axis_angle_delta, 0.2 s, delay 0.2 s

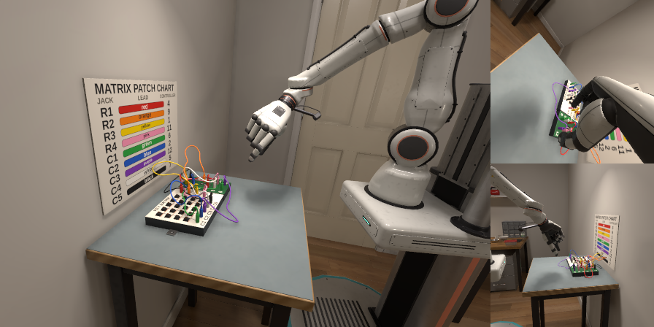R 516 -93 175, 39 -15 -91, 37 93 0, 46, tips 22 20 177, 21 113 178, 8 62 106, -14 57 94, -30 56 85. Base. Camera 557 677 413, 0 -94 -34, -100 -3 9

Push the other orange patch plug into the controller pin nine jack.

done
